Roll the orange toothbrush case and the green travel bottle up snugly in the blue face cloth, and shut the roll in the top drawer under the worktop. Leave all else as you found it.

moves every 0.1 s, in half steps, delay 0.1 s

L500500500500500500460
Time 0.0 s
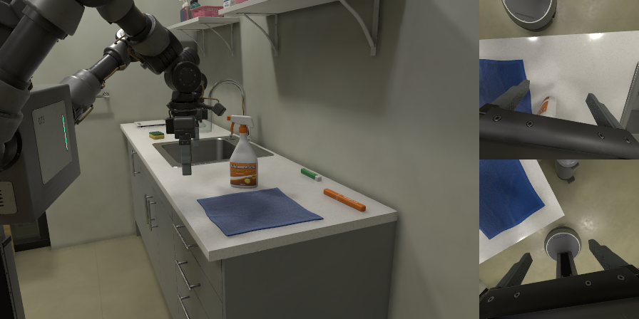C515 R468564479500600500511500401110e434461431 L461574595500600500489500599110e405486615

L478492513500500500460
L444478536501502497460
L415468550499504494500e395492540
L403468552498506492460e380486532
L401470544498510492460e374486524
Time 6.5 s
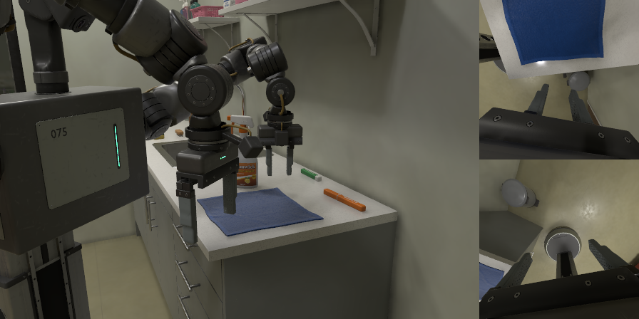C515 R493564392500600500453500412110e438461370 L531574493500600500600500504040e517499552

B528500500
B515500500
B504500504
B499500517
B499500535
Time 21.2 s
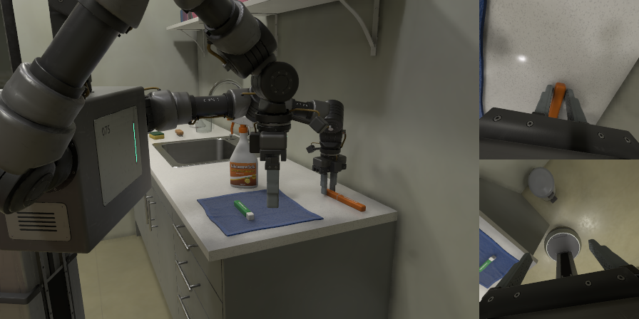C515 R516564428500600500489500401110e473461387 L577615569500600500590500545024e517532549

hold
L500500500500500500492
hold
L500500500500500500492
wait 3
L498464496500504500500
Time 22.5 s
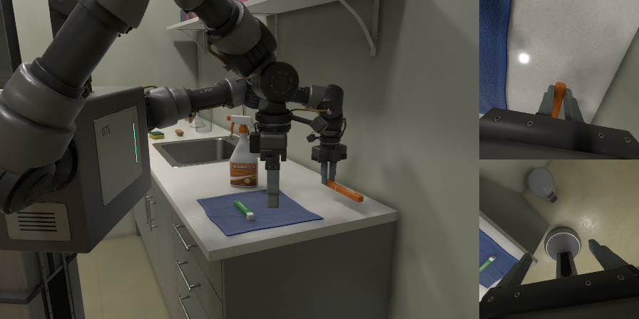C515 R516564428500600500489500401110e473461387 L573603559500600501594499534019e512519557

L463496398498522501500e486476516
L463496398498522501500e495482503
L463496398498522501500e501488493
L463496400498522501500e505490487
L463498400498522501500e509490478
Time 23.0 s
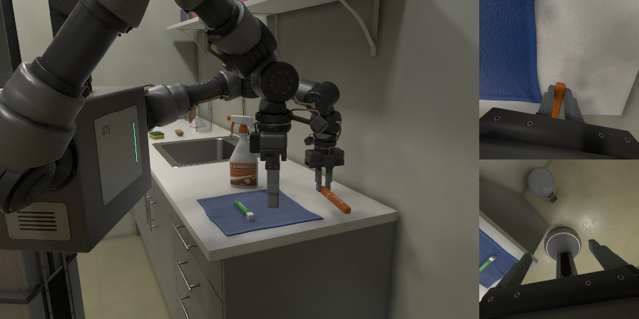C515 R516564428500600500489500401110e473461388 L564601535501600501599499517019e510514559

L463496400498522501500
L463496400500522500500
L463496400500522500500
L464496399498522501500
L464496399498522501500e519490444
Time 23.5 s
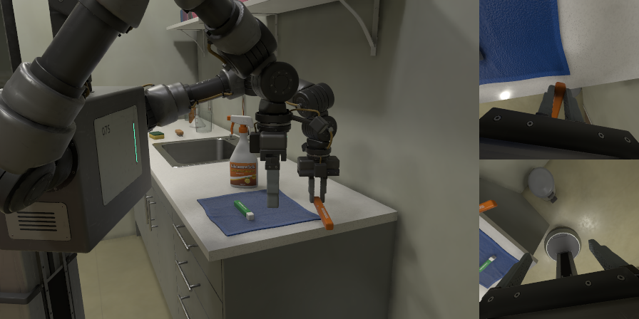C515 R516564428500600500489500401110e473461388 L553600507501600501600499495019e514512548

L464496399498522501500
L463496402500522500500
L464498404500522500500
L469498413500520500500
L480498445
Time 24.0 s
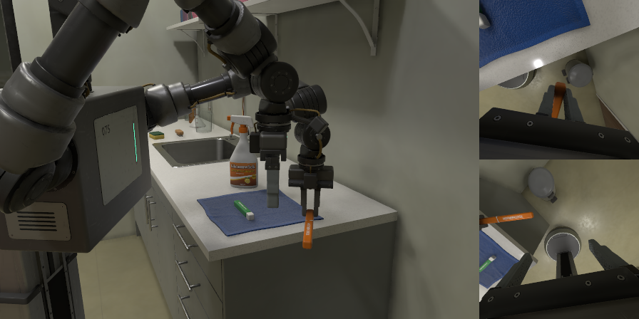C515 R516564428500600500489500401110e473461388 L544600481501600500597499475019e519510532

L492498479498504501500
hold
hold
hold
hold
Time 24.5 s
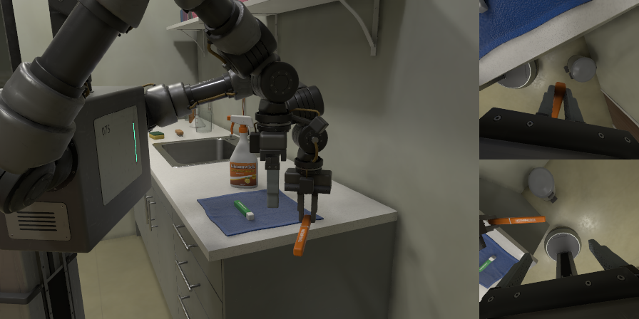C515 R516564428500600500489500401110e473461388 L542600477501600500596499472019e519511530

B500500503
B500500512
B500500525
L500500504 B500500538
L499500507 B500500549
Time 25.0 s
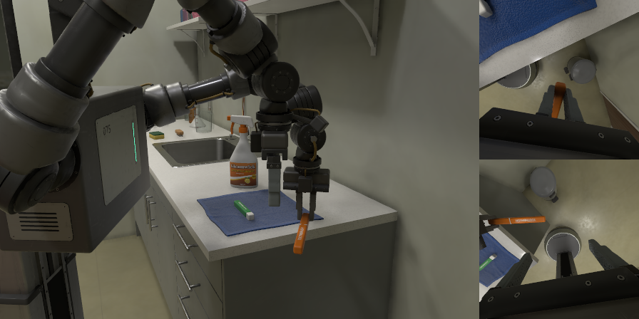C515 R517564433500600500494500400110e478461392 L541599483501600500597499476019e514511537

R500500504 B500500559
B500500566
B500500573
L498498501 B500500575
B500500576
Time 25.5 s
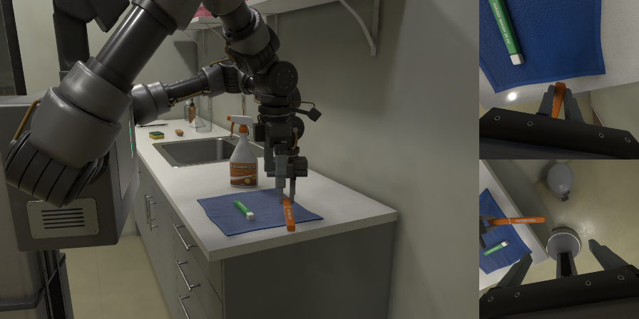C515 R519564458500600500516500401110e488461408 L531600512501600500600499498019e495511557

R498498501 B500500576
B500500573
B500500566
R499500498 B500500559
B500500549
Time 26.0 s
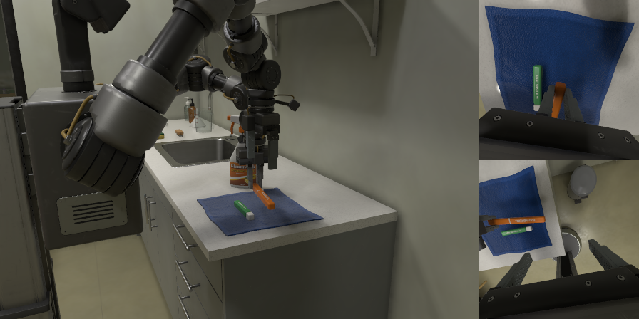C515 R512563491500600500544500410110e497461436 L508599547501600500596499527019e457511580

B500500537
L503500496 B500500525
R502500495 B500500513
L503500496
hold
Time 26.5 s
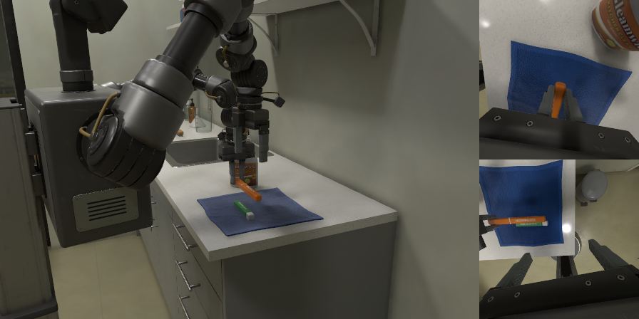C515 R507564502500600500553500415110e499461444 L498600557501600500593499537019e447511584

L501498497
hold
hold
hold
hold
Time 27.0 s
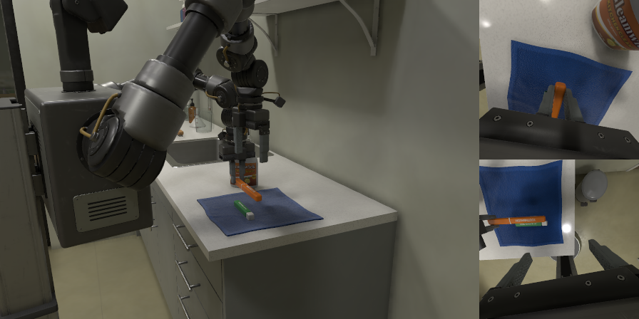C515 R507564502500600500553500415110e499461443 L498599556501600500593499537019e447511584

R495510498500536500460 L501504497
R488520499500572500460e536524500 L499510498e503496496
R486526498500588500460e544530503 L500512500e504492494
R486526498500590500500 L502512499e504492494
R486524498500590500460 L501512497
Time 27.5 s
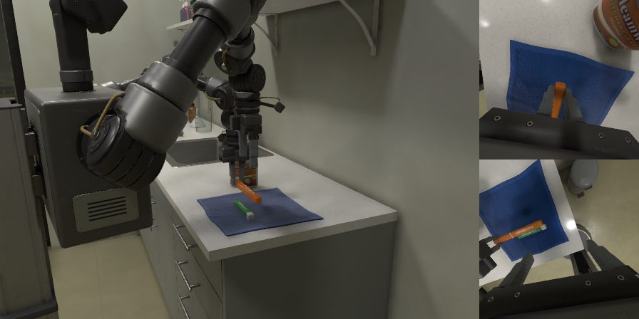C515 R505568501500600500506500400089e505466444 L498601556501600500593499536019e448510583

R484524499500592500460 L498512496
R484524499500590500460 L497512499
R486526498500590500473 L499512498
R486526498500590500500e516520510 L502512499
R486524498500590500500e512518512 L501512497
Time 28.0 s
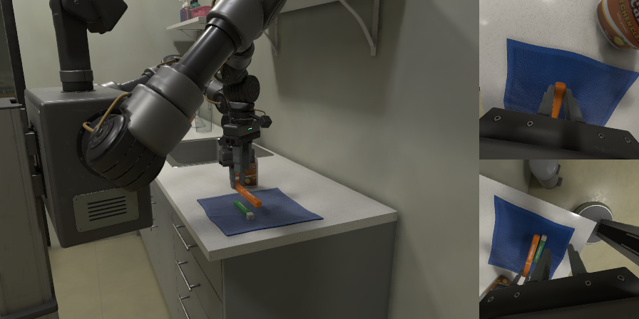C515 R501574501500600500431500427026e511472447 L498605556501600500593499537019e449512583

R484524499500590500500e514520511 L499510498
R484524499500590500500e517524512 L497510499
R485526496500590500500e515524513 L500510500
R486526498500590500500 L500510500
R486526498500590500500 L500510500
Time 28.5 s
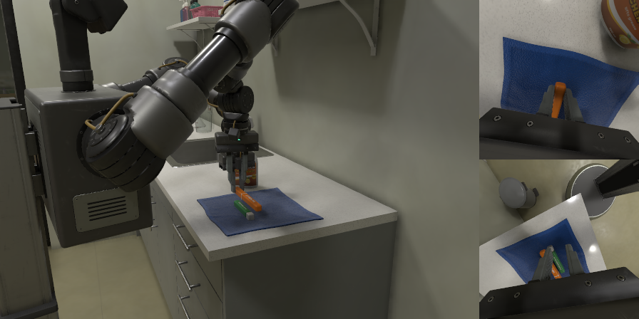C515 R497581501500600500400500499026e515478450 L498608555501600500593499537019e449513583

R486524498500592500500 L500508500
R486524498500592500500e509522514 L500508500
R486524498500590500500 L499510498
R486524498500590500500 L499512498
R486526498500590500500 L500510500
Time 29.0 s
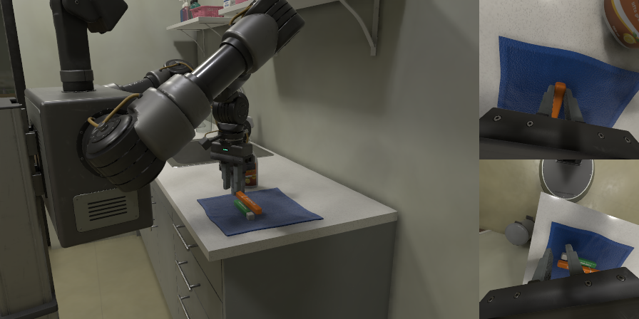C515 R494587501500600500426500567026e518483453 L498610555501600500593499537019e450515583

R488528499500590500500 L500508500
R488526499500590500500e503524516 L500504500498500501500
R488526499500590500500 L500504500
R490526498500590500500
R493528499500590500500 L500504500
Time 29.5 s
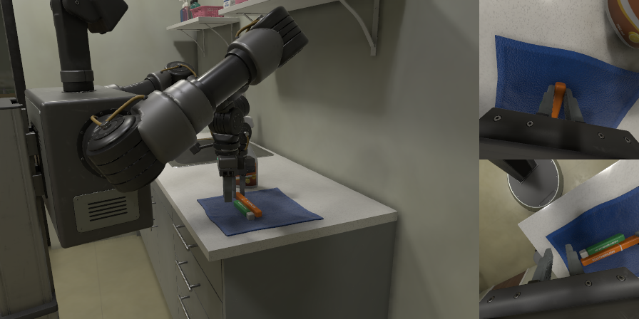C515 R491594500500600500498500600026e520490456 L498612555500600500593500536019e450516583

R497528499500590500500e508526512 L502504499
R500530500500592500500 L500506500
R500528500500590500500
R499528498500590500500 L497504499
R500526500500584500500 L499504498
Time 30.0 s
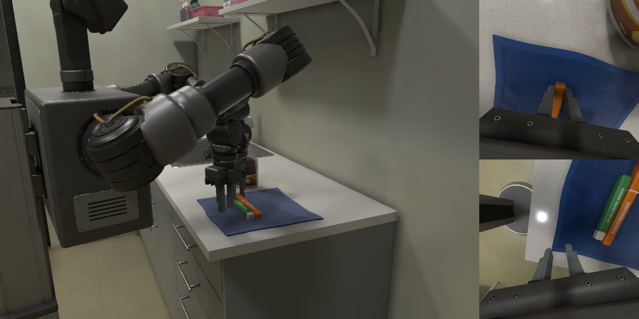C515 R490602500500600500577500564026e524501460 L498613556500600500593500537019e450517583

R500518500500556500500
hold
hold
hold
hold
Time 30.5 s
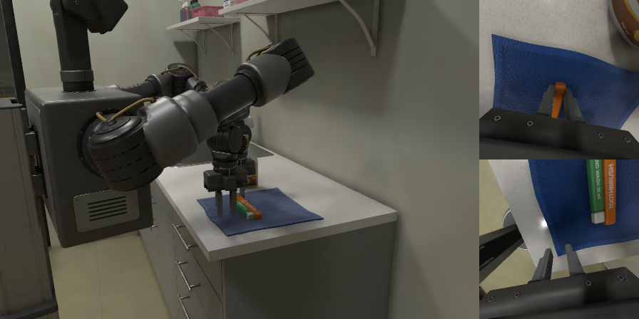C515 R490605500500600500593500536026e525504460 L498614555500600500593500537019e450518583

R500504500 L500498500500500500510
R502510499 L500498500500500500507
R502512499e499504503 L500496500
R502512499e497502504 L500492500500504500500
R500510500 L497472499500520500500
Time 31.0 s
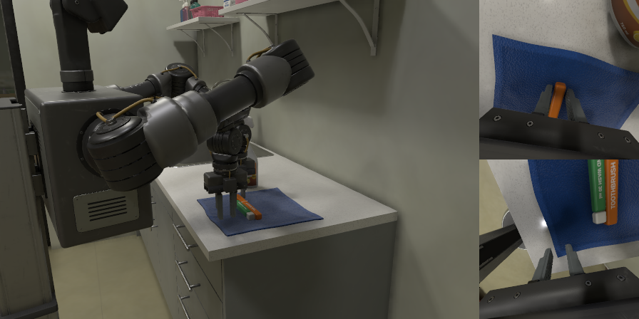C515 R490607500500600500593500536026e525505461 L498613555500600500593500537028e450517583

R500510500 L493452499500540500500
R502510499 L483456497500566500500
R502512499 L476474496501584502500e487462500
R501512502 L470490497501592502500e487468500
R501512502 L470494497500596500500e484474503
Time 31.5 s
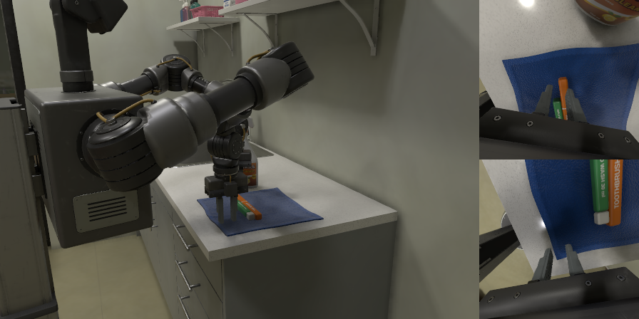C515 R491610500500600500593500537026e525507462 L494605555500600500599500485026e447508583

R502512499 L467498496500596500500e483480506
R502510499 L467498496500594500500e485480505
R502510499 L467500496500596500500e487482502
R500508500 L469500495498596501500
R500506500 L470500497501596502500
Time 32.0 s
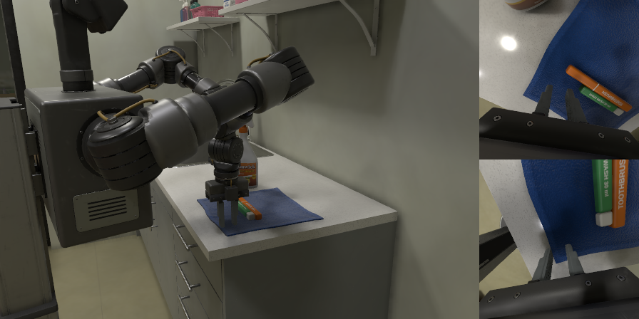C515 R491613500500600500593500537026e525509462 L486605554500600501552501415026e442503585

R500504500 L468500498500594500500
R500504500 L467500496500596500500
R500504500 L467498496498594501500e486484503
R499504498 L469500495498594501500e487490504
R499504498 L469504495500596500500e484510517
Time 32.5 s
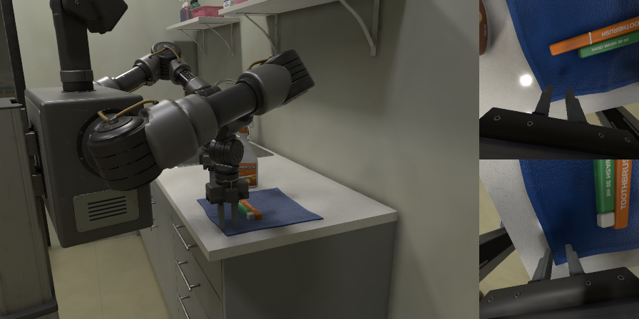C515 R491614500500600500593500537026e525510463 L477604553500600500470500405026e439500586

R500504500 L470508497500596500500
R501504502 L472516498501592502500
R500504500 L481532498501578502500
R499504498 L490544498500562500500
R500504500 L496544500498536501500e508544512
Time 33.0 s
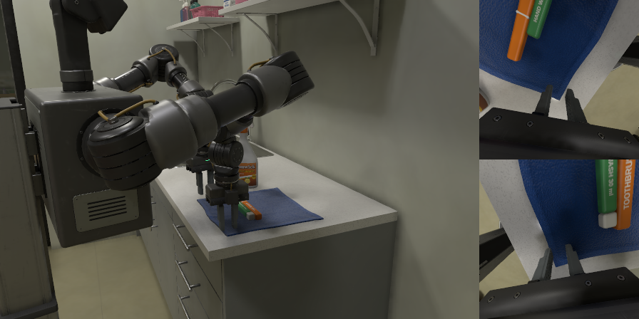C515 R491615500500600500593500537026e525511463 L471610553500600501411500454026e438505589

R500504500 L498536501e504546513
L500520500e501532511
hold
L499500498
hold
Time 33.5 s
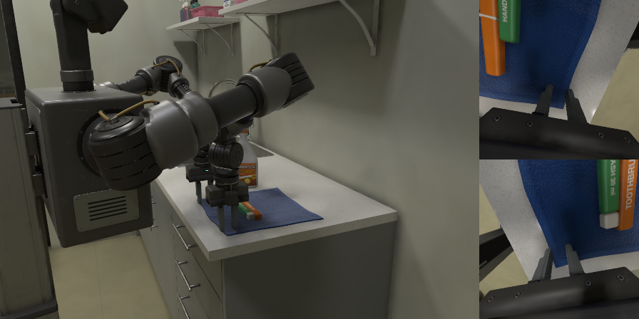C515 R491616500500600500593500537026e525511463 L471616553500600500407500464026e439512591

hold
R501502502498500501500
L500502500
R500502500
hold
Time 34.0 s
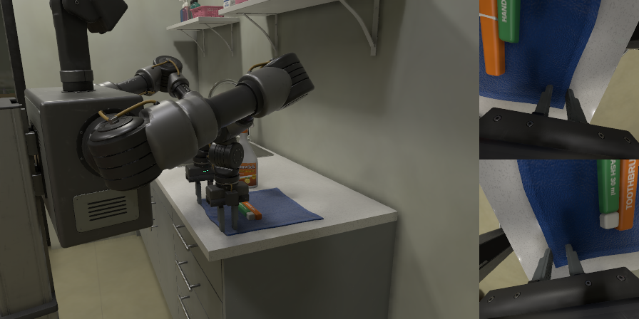C515 R491616500500600499593500537026e525512463 L470616553500600500407500464026e439512591

hold
R500502500500500500490 L500502500500500500490
R500504500500500500490 L500502500500500500490
R500504500500500500490 L500502500500500500490
R500504500500500500491 L500504500500500500491
R500504500500500500492 L500504500500500500492
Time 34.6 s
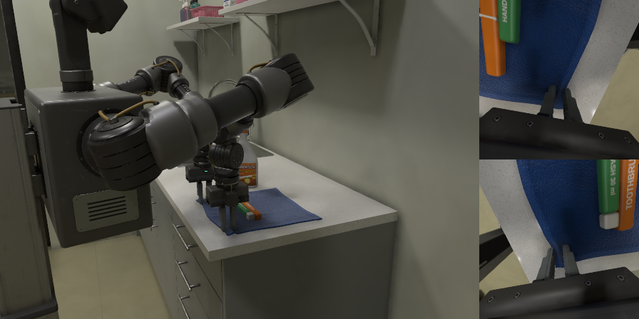C515 R491616500500600500593500537010e525512463 L470616553500600500407500464010e439512591

hold
R499504498500500500495 L500502500500500500495
hold
hold
hold
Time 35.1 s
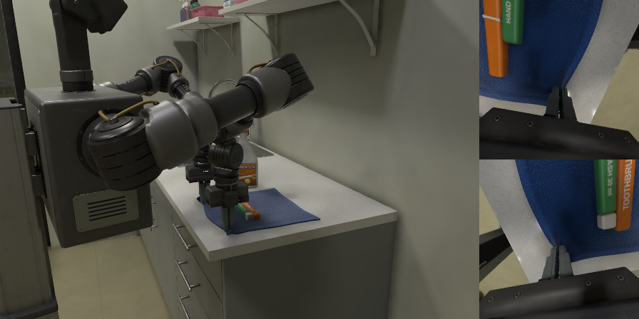C515 R491616500500600500593500536004e525512463 L471616553500600500407500464004e439512591

R505484502 L503482501
R511464504499500503500 L509462505499500503500
R520450508497500508500 L520448508497500508500
R528446511495500513500 L529446510494500514500
R540448514494500519500 L542450513494500519500
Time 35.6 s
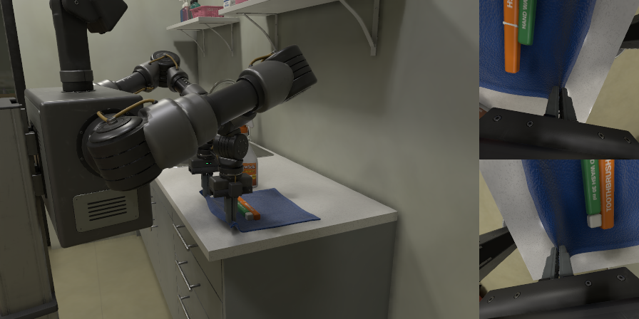C515 R494609502496600499593504537004e526508460 L473608554496600499407496464004e438508591

R546454517493500521500 L549456518493500521500
R555466522493500521500 L557466521492500520500
R558478523492500520500e499496498 L558478523492500520500
R556494524493500517500 L556494524493500517500
R553504523494500514500 L556506524494500514500
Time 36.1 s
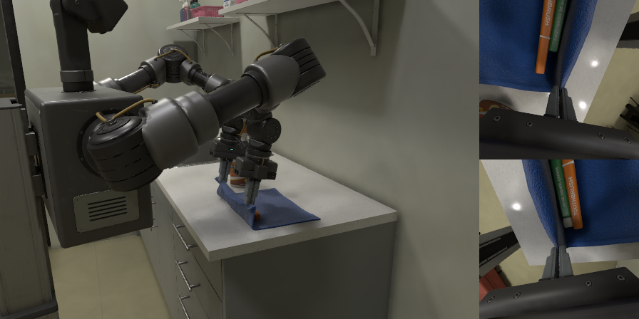C515 R509599507477597492590524536004e529505455 L488599559477597491410476465004e449504579

R552516519495500512500 L552516524495500513500
R549522518496500511500 L549522518497500512500
R539530516495500509500 L541528516499500507500
R530534512 L532534511500500504500
R520538510498500501500 L521538512499500503500
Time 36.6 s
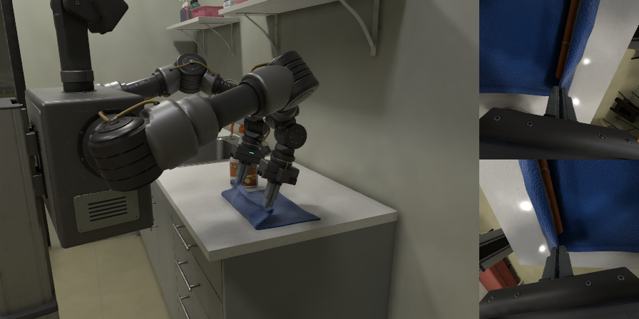C515 R520604511468594488588534534004e527511461 L499604564469594488412467466004e461511567

R514538506 L515538508
R508526503 L509524505
hold
L500500500
hold
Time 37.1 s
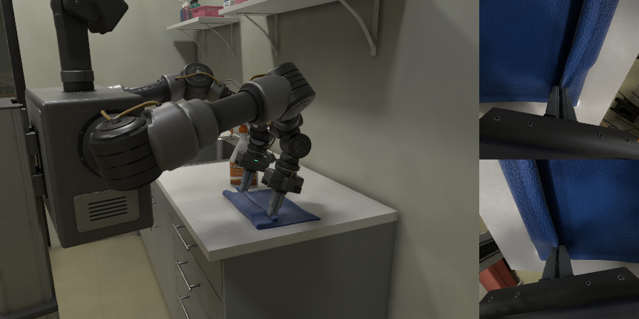C515 R522611513468594488588534534004e526517464 L502611565468594488412466466004e466518563

hold
hold
R504500500500500500522 L504500503500500500522
R507498501 L506498504
R508496503 L508496503
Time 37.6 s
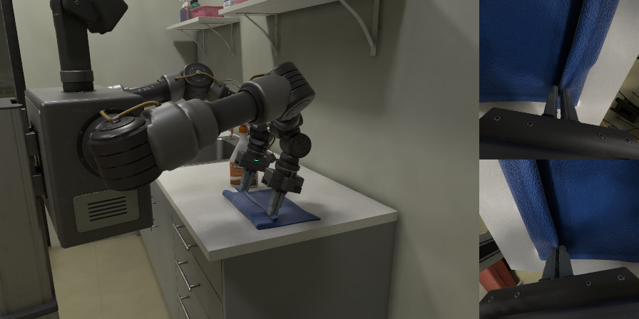C515 R523611513469594488588534534018e526517465 L503610565468594488412466466021e467518562

R507496505 L507496501
R506498504 L507498501
R511494504 L510494502502500499500
R524476508502500495500 L529472499507494492500
R541460516505500488500 L550450498517490485500
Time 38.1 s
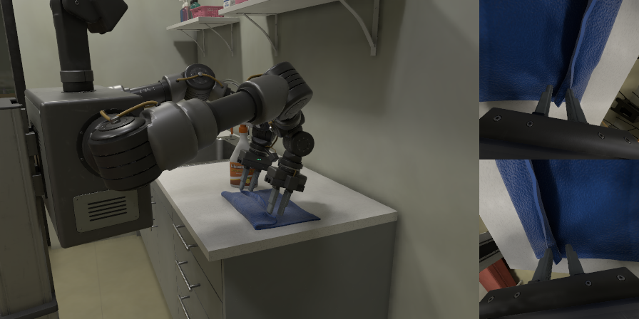C515 R526608514470595488588533534026e524516466 L507608566470595489412468464026e468517559

R567468528510500480500 L569448513523500478500
R586490536513500472500e488510517 L581464529524512475500
R596508538513500467500e490528520 L590498547511512468500
R591522536511500468500e494542519 L586532554499504465500e502552521
R560544527508500476500e501550511 L555564544494500474500e499564530
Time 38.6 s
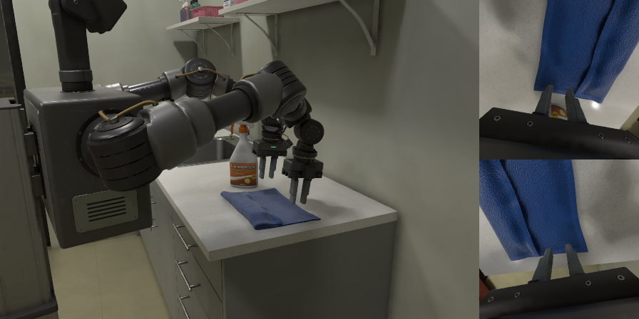C515 R548606522493600498593508536026e522518470 L527603573495600501407495464026e470518556

R528558515506500486500e508554503 L522576523498498487500e500558518
R510552502 L504564505500498496500
R503534496 L500540496
R499516498 L499518498
R498506501499500498500 L498508501
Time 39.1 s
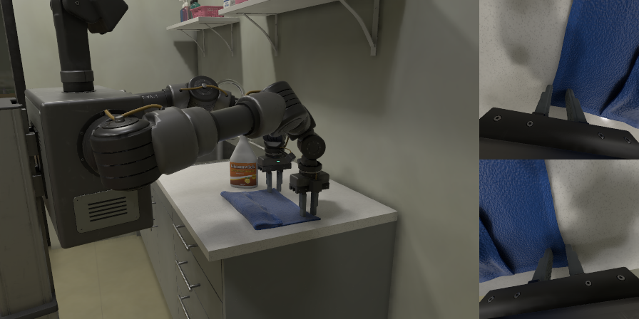C515 R551616524499600501593501536026e523527470 L530616576500600500407500464026e470528558

hold
hold
R499504498500500500490 L500502500500500500490
R499504498500500500490 L500502500500500500490
R500504500500500500490 L500504500500500500490
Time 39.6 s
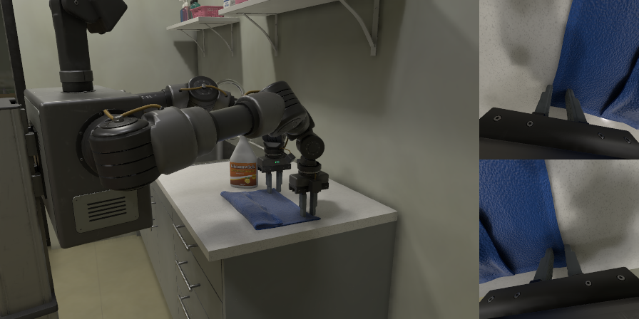C515 R551616523500600500593500536016e523527470 L530616576500600500407500464019e470528558

R500506500500500500492 L500504500500500500490
R500506500500500500492 L501502502500500500492
L501502502500500500492
hold
R500506500498500501500
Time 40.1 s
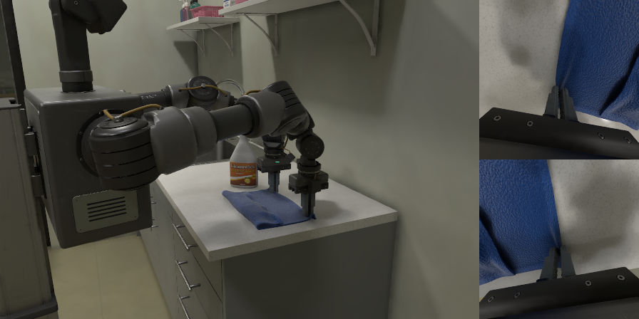C515 R551616524500600501593500536008e523527470 L530616576501600500407500464006e470528558

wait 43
L501504502
hold
hold
hold
hold
R496482497 L497480499
R491458495500500500500 L493456499e490470516
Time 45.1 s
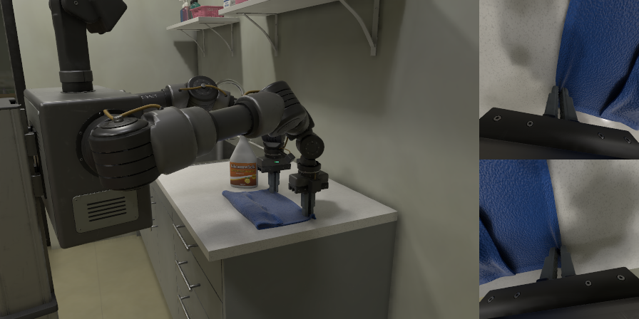C515 R551615524500600500593500536008e523526470 L530615576500600500407500464006e470527559

R483434493503500496500 L484434494503500496500
R472422487505500491500 L472424487505500491500
R463416483505500487495 L461416484505500487500
R455418482505500487500 L455418480505500487500
R445426478505500487500 L445426478505500487500
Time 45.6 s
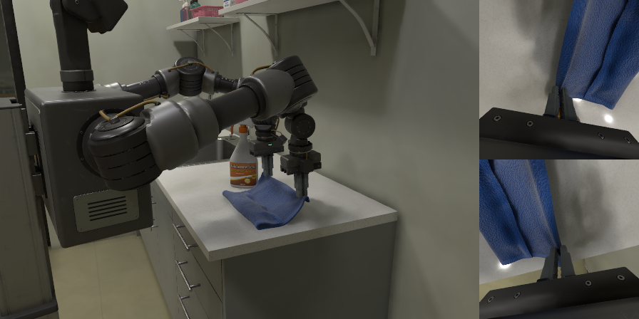C515 R543596521508600504593491536005e527509460 L522596573509600503407509464005e457509573

R436438473504500489500e501438462 L436438473505500488500
R428448471504500489500e491434469 L428450471504500489500
R422460467504500489500e482436477 L422462467504500489500
R416474465504500489500e482452486 L414476466504500489500
R414492466504500489500e486472498 L414492466504500489500
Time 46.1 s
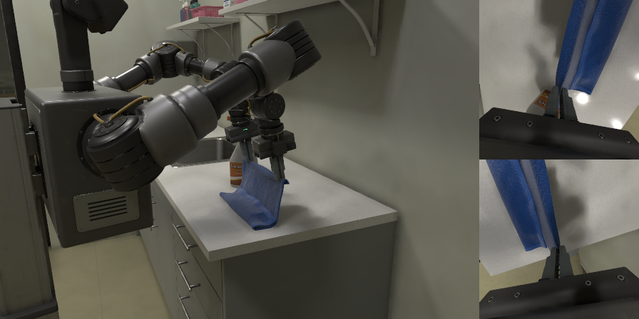C515 R524583513519598508591479535004e525494452 L503583565520598508409522465005e437498586

R420512468504500489500e481480511 L420512468504500489500
R425528470504500489500e468478525 L425530470503500492500
R432540471503500492500e466490535 L431542473503500492500
R436544473503500492500 L437546475503500492500
R447550477501500493500 L447550479502500495500
